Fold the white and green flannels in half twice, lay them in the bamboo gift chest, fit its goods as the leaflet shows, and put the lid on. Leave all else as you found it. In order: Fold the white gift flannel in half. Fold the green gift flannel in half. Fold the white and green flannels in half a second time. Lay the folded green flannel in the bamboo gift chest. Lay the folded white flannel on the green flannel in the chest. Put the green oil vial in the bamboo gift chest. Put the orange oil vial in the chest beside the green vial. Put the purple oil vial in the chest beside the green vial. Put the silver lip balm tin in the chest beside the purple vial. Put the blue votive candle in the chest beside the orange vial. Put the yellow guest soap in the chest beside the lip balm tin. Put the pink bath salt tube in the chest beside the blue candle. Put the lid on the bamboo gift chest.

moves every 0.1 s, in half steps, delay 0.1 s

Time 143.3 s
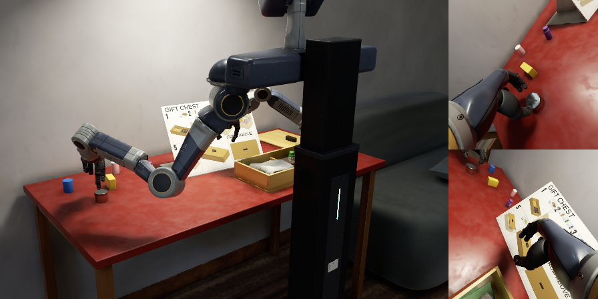C518 R494633687489599503406488532042t515518624i524575626m506575625r490541566l479539559e584629695 L388655628499600506516506401043t515482625i524425625m506425626r490460566l479461560e455631569

R410498459500514500500e393468520
R410498459500512500500e395464512
R410500459500512498500e395466498
R410500459500514498500e398466486
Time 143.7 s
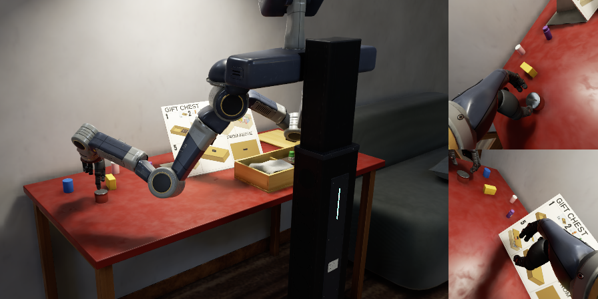C518 R473633678490599504410490541042t515518624i524575626m506575625r490541566l479539559e560621697 L388655628499600506516506401043t515482625i524425625m506425626r490460566l479461560e455631569

R410500461500514500500e405464477
R409502469500514500500e413464470
R406508481500514498500e418464466
R408516507498514498500e433466468
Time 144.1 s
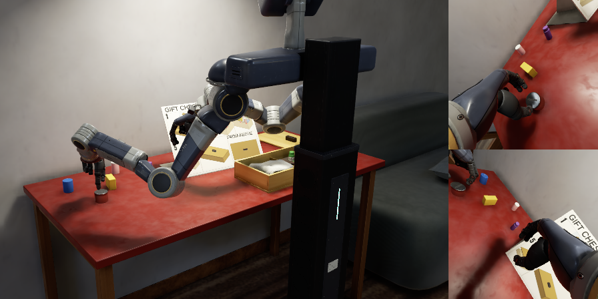C518 R452633670493600505414491551042t515518624i524575626m506575625r490541566l479539559e539613690 L388655628499600506516506401043t515482625i524425625m506425626r490460566l479461560e455631569

R415524532498514500500e449470473
R425532553498514500500e462474478
R434536567500514500500e466474479
R443536572500512500500
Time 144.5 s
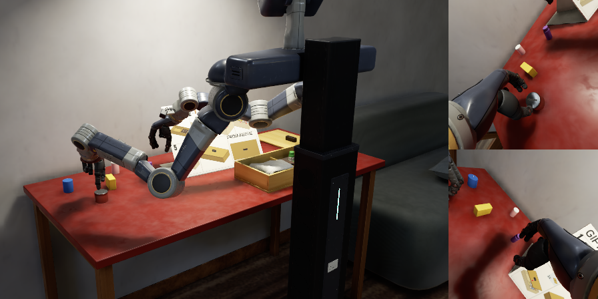C518 R433640677495600504420493559042t515518624i524575626m506575625r490541566l479539559e529606685 L388655628499600506516506401043t515482625i524425625m506425626r490460566l479461560e455631569

R450534567498510500500
R466536547498508500500
R483536530500506502500
R496524517
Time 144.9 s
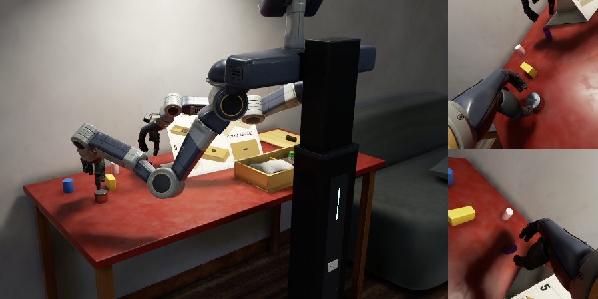C518 R422648688496600504424495565042t515518624i524575626m506575625r490541566l479539559e523603680 L388655628499600506516506401043t515482625i524425625m506425626r490460566l479461560e455631569

R503508508
hold
hold
hold
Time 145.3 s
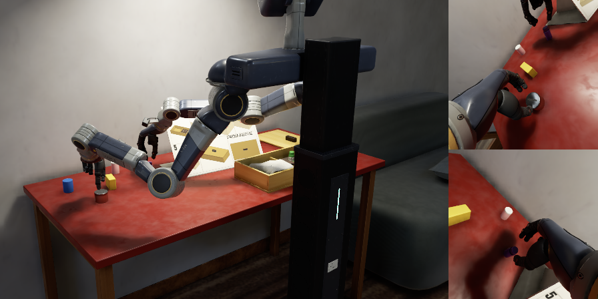C518 R422650689495600504424494565042t515518624i524575626m506575625r490541566l479539559e524603679 L388655628499600506516506401043t515482625i524425625m506425626r490460566l479461560e455631569

hold
R504498502
R506498501
hold
hold
